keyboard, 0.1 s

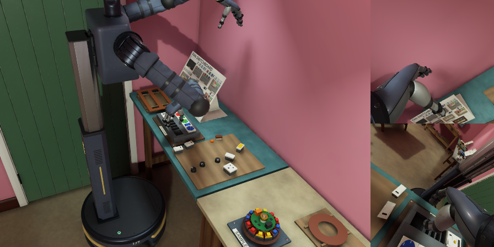R -27 946 1353, 3 100 2, -89 4 -45, 50, tips 15 14 125, 24 79 125, 7 80 125, -10 40 66, -21 39 59. L 237 482 1550, 0 100 0, -91 0 -41, 96, tips 15 12 123, 21 -106 124, 4 -106 125, -13 -107 122, -28 -104 102. Base. Camera 1853, 2 57 82, 100 -3 0

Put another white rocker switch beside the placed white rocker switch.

R> d7 f6 s24 x1
